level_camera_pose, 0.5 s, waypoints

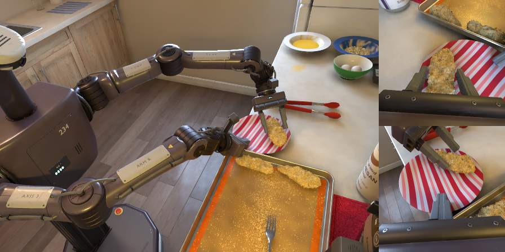R 131 668 626, 65 59 48, 60 0 -80, 0. L 246 661 679, 15 67 -73, -99 11 -11, 58. Camera 691, -7 67 74, 100 10 0
R533667407565559548560500420000 L562665420515567427401511489058

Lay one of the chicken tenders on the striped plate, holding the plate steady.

R533667406565559548560500420000 L558652420520566428402509482058
